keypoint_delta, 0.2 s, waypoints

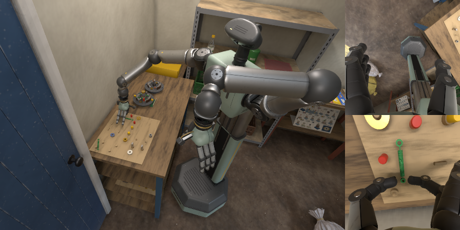R -285 1095 1084, -1 100 -5, -26 -5 -97, 18, tips 0 -19 129, 23 98 134, 0 17 130, -23 98 133. L 130 589 419, 0 100 0, -51 0 86, 126, tips 0 76 145, 23 -74 147, 0 -74 147, -23 -74 147. Base. Camera 1135, 6 70 71, 100 -8 0

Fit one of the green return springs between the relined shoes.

R500501499498500499498500499t500500499i500505495m500500500r500505495 L500500500500500500500500500 B500500500
